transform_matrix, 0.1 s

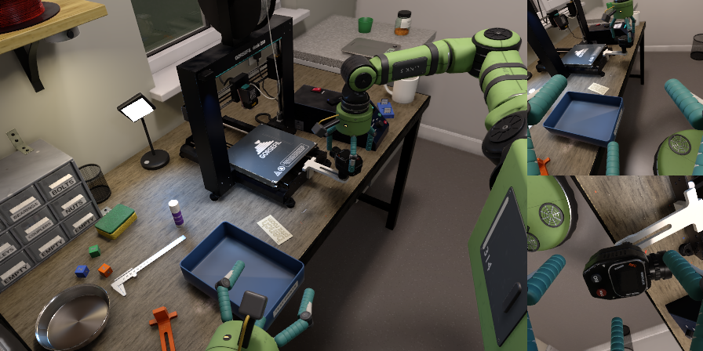R 346 -433 903, 0 1 -100, 94 -35 0, 102. L 416 71 1044, -4 -97 -24, -95 -3 30, 102. Camera 316 343 1511, 25 -71 -65, -96 -27 -7
right matrix: 0.347 0.938 0.004 0.346 0.938 -0.347 0.006 -0.433 0.007 0.002 -1.000 0.903; gripper: 0.102
left matrix: 0.303 -0.952 -0.042 0.416 -0.243 -0.035 -0.969 0.071 0.922 0.303 -0.242 1.044; gripper: 0.102

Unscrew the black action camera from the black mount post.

right matrix: 0.880 0.475 0.005 0.346 0.475 -0.880 0.006 -0.433 0.007 -0.003 -1.000 0.904
left matrix: 0.303 -0.952 -0.041 0.416 -0.243 -0.035 -0.969 0.071 0.922 0.304 -0.242 1.044
